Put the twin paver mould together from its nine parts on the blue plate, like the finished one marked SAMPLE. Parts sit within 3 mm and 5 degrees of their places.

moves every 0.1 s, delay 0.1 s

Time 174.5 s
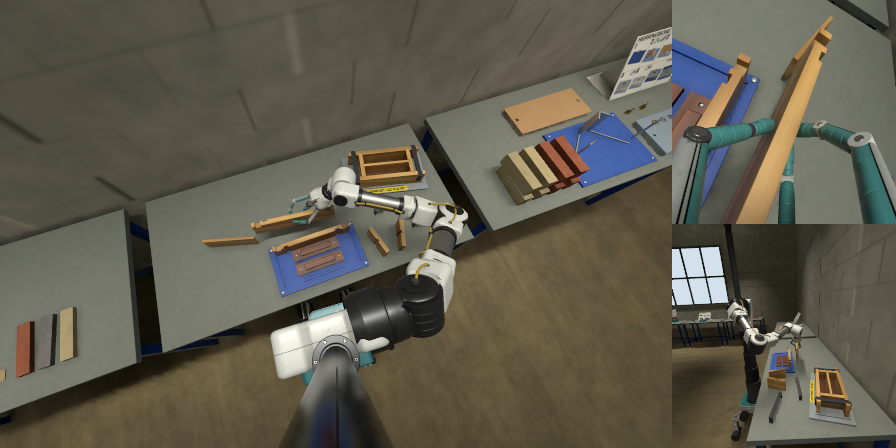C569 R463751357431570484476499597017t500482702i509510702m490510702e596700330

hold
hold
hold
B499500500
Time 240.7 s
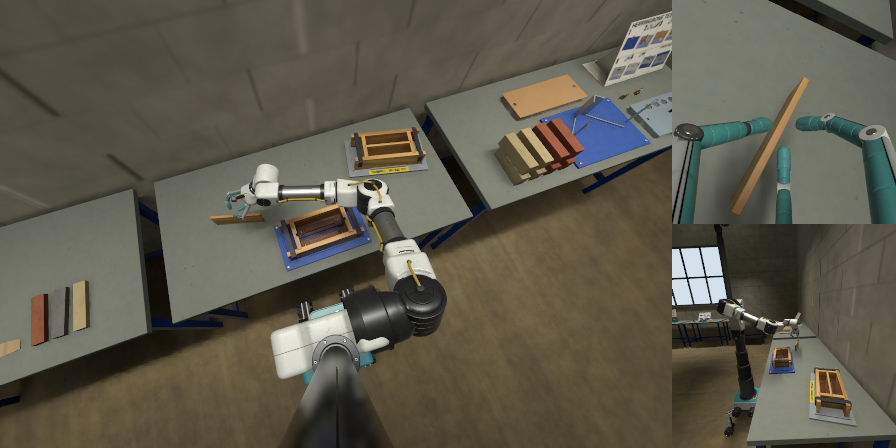C569 R400757366434575494491500600030t500479700i519511700m482510700e536694346

hold
hold
hold
hold
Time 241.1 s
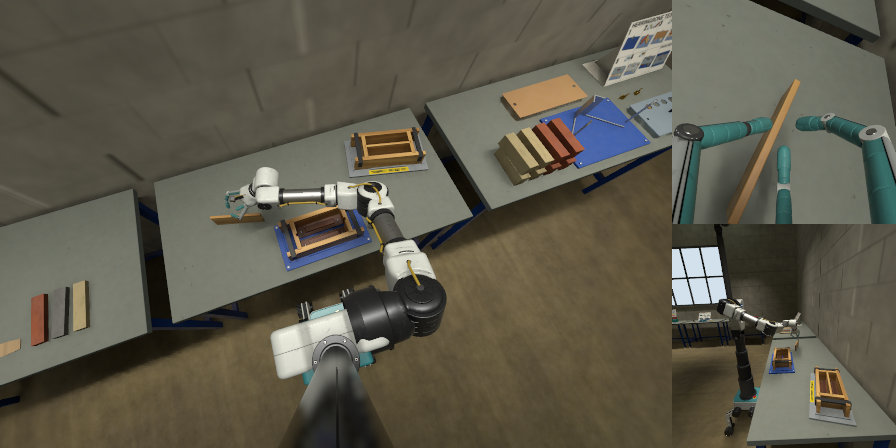C569 R399757366433574496493499600030t500479700i519511700m482510700e536695346

R494510497t500495500i504503500m495503500
R489522496t500490500i508505500m492505500
R488535496t500492500
R490540497500500500500
R495541498
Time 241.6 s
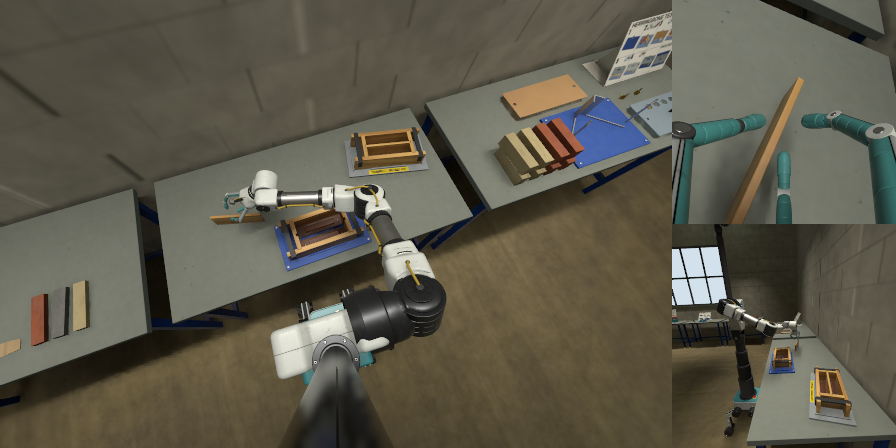C569 R396764366433574495493500600047t500469700i526515700m474515700e532699343

R498536498
R499525498
hold
hold
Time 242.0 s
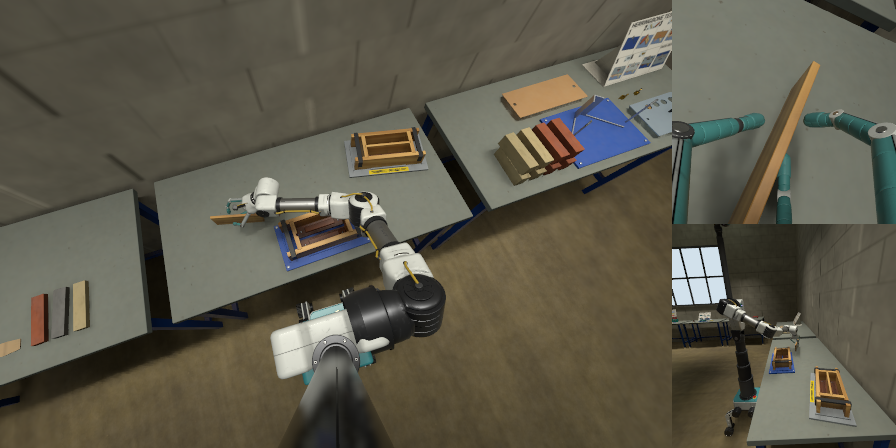C569 R395775365433574495493500600048t500469700i527516700m474515700e529703340

R500501499500500500500
hold
hold
hold
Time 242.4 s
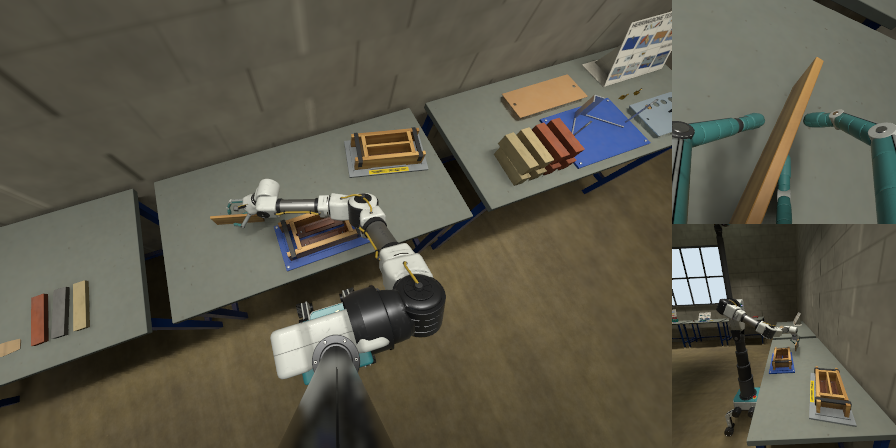C569 R395775365433574495493500600048t500469700i527516700m474515700e529703340

Rt500512500i493496500m507496500
Rt500514499
Rt500514498
Rt500515498
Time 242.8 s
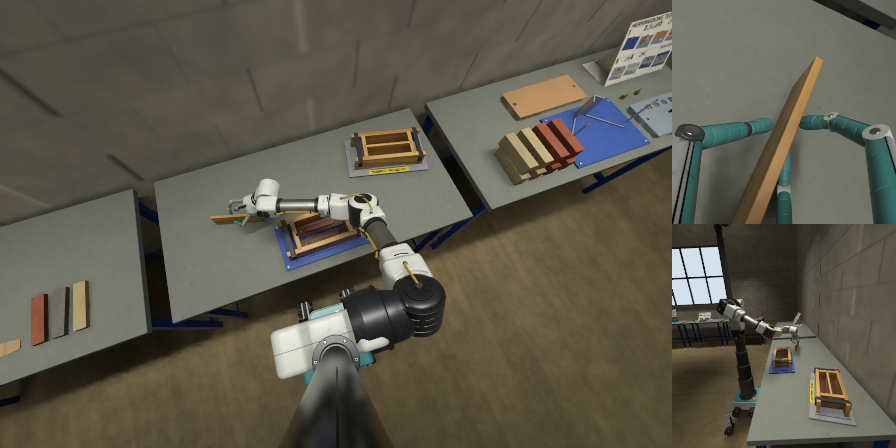C569 R395775366433574495493500600029t500484699i520512700m480512700e529703340

Rt500514498i499499500
Rt500513498
Rt500515495i499497499m501498499
Rt500515495i499494499m501495499
